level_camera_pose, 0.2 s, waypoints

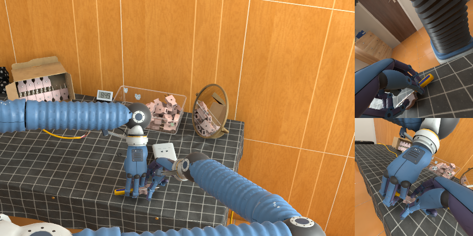R -51 1294 1218, -49 87 -9, -25 -5 97, 27, tips 16 11 144, 15 72 142, 6 34 82, -8 24 71. L -106 1301 1223, -8 100 -2, -14 1 99, 10, tips 15 -28 145, 25 -54 143, 5 -52 142, -9 -36 58. Camera 1936, 2 64 77, 100 -3 0
R487824555451587491475495597027t500500500i500500500m500500500r500500500 L474825556492600498486501599010t500500500i500500500m500500500r500500500

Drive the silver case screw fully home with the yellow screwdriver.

R487824554451586491474495597028t499499499i500499500m500501500r500501500 L474826555493600498486501599000t504472497i495518491m500508496r500501500
